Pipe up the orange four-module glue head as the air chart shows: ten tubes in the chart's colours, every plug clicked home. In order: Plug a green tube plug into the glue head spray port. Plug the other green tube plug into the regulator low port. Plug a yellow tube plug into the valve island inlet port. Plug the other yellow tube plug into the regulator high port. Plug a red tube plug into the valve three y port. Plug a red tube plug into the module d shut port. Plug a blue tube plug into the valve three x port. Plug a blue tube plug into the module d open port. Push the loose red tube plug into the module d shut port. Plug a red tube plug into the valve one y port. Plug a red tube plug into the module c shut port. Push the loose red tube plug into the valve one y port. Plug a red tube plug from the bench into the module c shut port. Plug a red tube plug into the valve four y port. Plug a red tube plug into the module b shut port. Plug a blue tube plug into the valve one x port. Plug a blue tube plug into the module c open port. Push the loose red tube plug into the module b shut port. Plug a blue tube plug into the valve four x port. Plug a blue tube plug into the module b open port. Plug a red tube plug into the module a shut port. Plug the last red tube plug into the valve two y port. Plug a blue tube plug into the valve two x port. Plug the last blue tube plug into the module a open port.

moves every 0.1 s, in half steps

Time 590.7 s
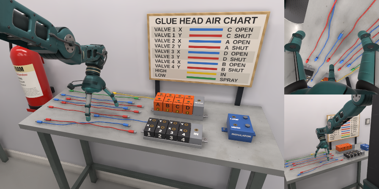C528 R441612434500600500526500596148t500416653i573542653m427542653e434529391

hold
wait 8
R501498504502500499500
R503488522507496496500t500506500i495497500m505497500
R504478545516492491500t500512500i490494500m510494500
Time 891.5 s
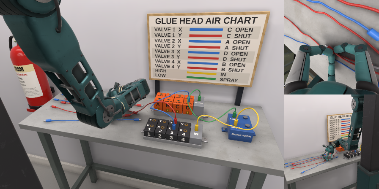C528 R451628440456588517583547470007t500494631i513508636m488507636e461573367

R508448499517500489500m510494493
R518434497524496468500
R532426498526494448500
R550426501524494438500
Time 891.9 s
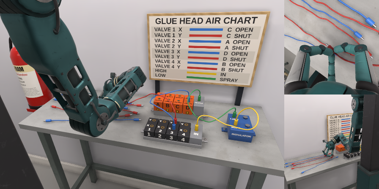C528 R455615440475592530592532479006t500494632i513508637m489507636e457576361

R571434503518498438500
R587444507510502442500
R599454508505506446500
R605464508500508448500
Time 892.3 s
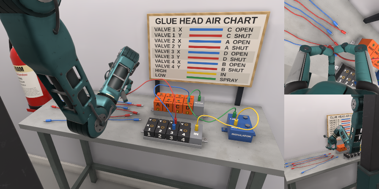C528 R473603441514591538598493479006t500494632i513508637m489507636e457576361

R608472509495508452500
R610478508490508456500
R612484509489508457500
R612490509485508459500
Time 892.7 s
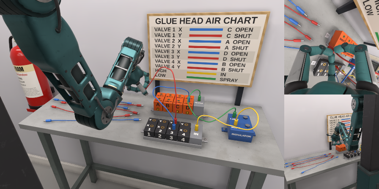C528 R497598443545583532589462476006t500494632i513508637m489507636e461573368

R612496509481508460500
R612500509477508462500
R613504511475508465500t500502500i488493492m510494492
R613506511475508478500
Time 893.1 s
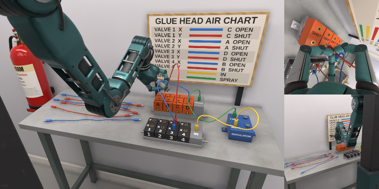C528 R521597444567572517574436479006t500494632i513508637m489507636e466569377

R613510511477510492500
R610516510478510505500m511494492
R600520510479510511500
R566518507481508512500t500502500
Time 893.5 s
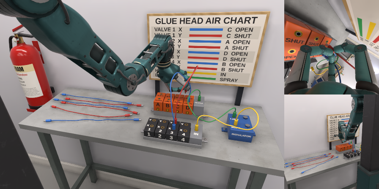C528 R544600446568573500572433485006t500495632i513508637m489507637e480556389

R531514502485504511500
R507508501492500508500
R500500500i487493491
hold
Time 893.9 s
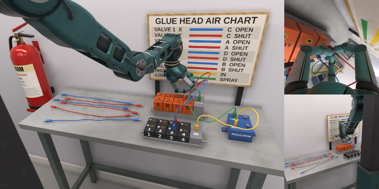C528 R548602446564577494576436488006t500495632i513508638m489507637e485550394

hold
hold
hold
hold
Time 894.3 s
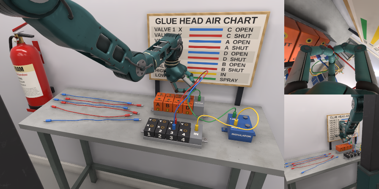C528 R548602446564577494576436488005t500495632i513508638m489507637e485550394

hold
hold
hold
hold
hold
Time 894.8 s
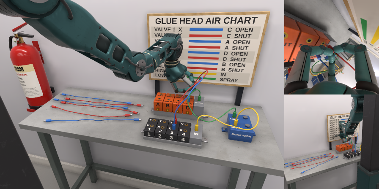C528 R548602446564577494576436488005t500495632i513508638m489507637e485550394

R495506498494494500500
R491510495489490500500
R493510494492492501500
R500508496496496502500
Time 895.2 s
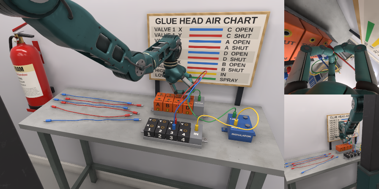C528 R547603445564576493576436495005t500495632i513508638m489507637e485550394

R506506493
R508504494
R507506495
R505506496
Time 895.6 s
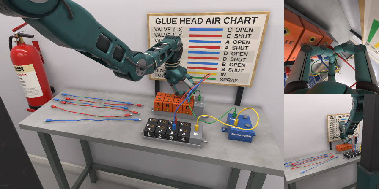C528 R548604444564577493577436496005t500496631i513508638m489507637e486549394

hold
R499504498
R496502502
R493502503
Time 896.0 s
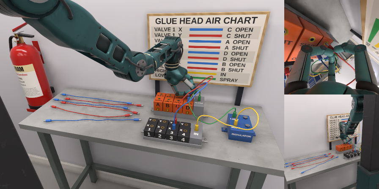C528 R548604444564577493577436495004t500497631i513508638m489507637e486550394

R491502504500500504500
R489504505501500508500
R489504505500500511500t500501500m512493491
R488506503500500511500
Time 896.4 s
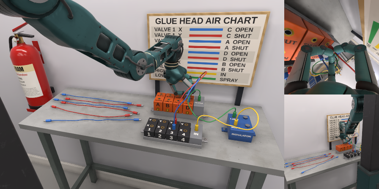C528 R546604445561579493579439495005t500496632i513508638m489507637e486549395

R490506502501500513500
R492506501501500513500i487492490
R494506500502500510500
Rt500502500
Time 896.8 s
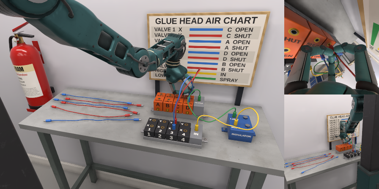C528 R545605445555583494583445494005t500496632i513508638m489507637e488547395

hold
R496506500498498501500
hold
hold
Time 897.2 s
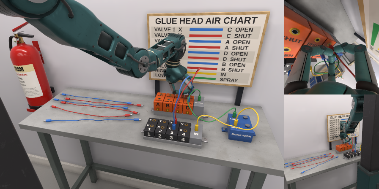C528 R545605445555583494583445495005t500496632i513508638m489507637e488547395

hold
R499508498496472512500t500503499i485491488m514492490
R500508496494448522500t500506496i481489484m517490486
R500506496496458526500t500507496i480489483m518490485
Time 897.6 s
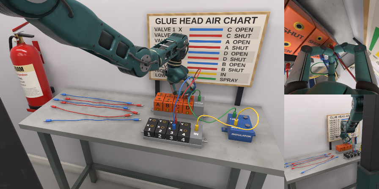C528 R545605445549587502586451511005t500496632i513508638m489506637e490546395

R497506499496482526500
R496506500496496526500t500502498i485491487m513493489
R496506500497502525500t500492502i495497494m503498496
R496506500502514521500t500486504i502501497m496502499
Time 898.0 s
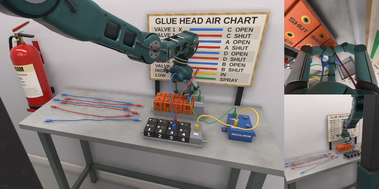C528 R545605445534594504592466518006t500495632i514508638m489507637e498535398

R497504499507528512500t500485505i503502499m495503500
R500502500509534507500t500491503i503502500m494503501
R502498499509534507500
R502496499509534507500m499501500
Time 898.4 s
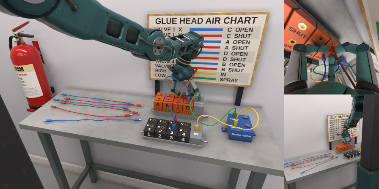C528 R544606445528596502596472496021t500481637i517510637m483510637e500534396

R503498501511536506500
R503500501511536506500
R504500500511534506500i499500500
R504498500509534505500
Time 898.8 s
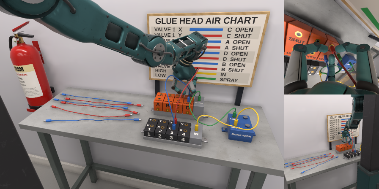C528 R545606445524597503593478470022t500481637i517510637m483510636e500538393

R502500499509534505500
R501500502510536504500
R501500502511536506500
R500500500509534507500
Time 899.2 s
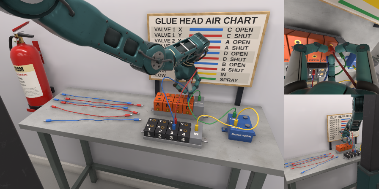C528 R546605445521598503582484446022t500481637i516509637m483510637e499543389

R500502500509534507500
R499502503509536507500m501499500
R497504503511536506500
R495506504509536507500
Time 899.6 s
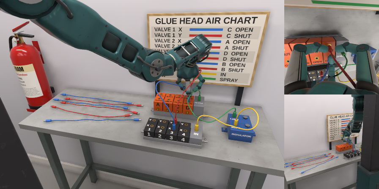C528 R547604445518598506567492427021t500481637i516509637m483510636e498547386

R493506505509536507500
R492506508509536507500
R490506508509534507500t500503500i497499500
R489508509508522503500t500505500i496497500m500500501
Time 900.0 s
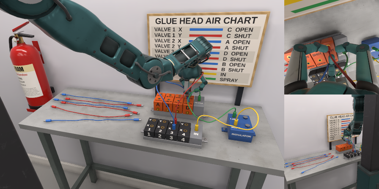C528 R548604444515599508548499412021t500481637i516509637m483510636e496550383

Rt500503500m499500500
R487508510500504500500t500499499i495497500
Ri495497500
hold
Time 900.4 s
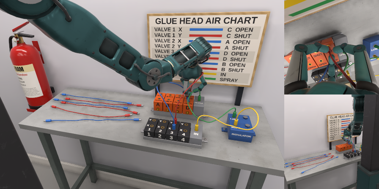C528 R548604445515599508545500411016t500482637i511506637m483510636e496551382

Ri495497500
Ri495497499
hold
Ri495497499
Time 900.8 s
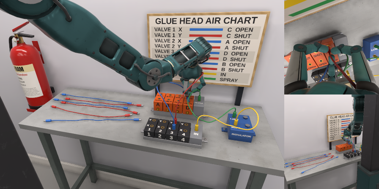C528 R548604445515599508545500411013t500482636i505503636m483510636e496551382

Ri498499500
Rt500504498i496498497m504498498
Rm505497498
R486512508
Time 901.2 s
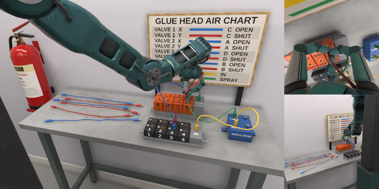C528 R548604444515599508545501411010t500483636i503502635m484509635e496551382

R487516510t500504499i497498498
R487520510t500504498i496498497m505497498
R487526510t500505498i495497497
R487530510t500506497i495497496m506497497
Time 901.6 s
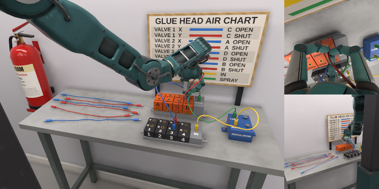C528 R548604444515598508545501411008t500483636i503502635m485509635e496551383

R487534510500502500500
R487538510t500507496i494496495m506496497
R487540510
R487544510t500506497i494496496m506497499
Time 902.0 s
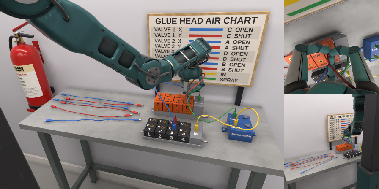C528 R548605444515598508544501410003t500485635i501500633m488507632e496550383

R487546510
Rt500507496i493496495m507496498
R484546509
Rt500506496i492495494m507496498
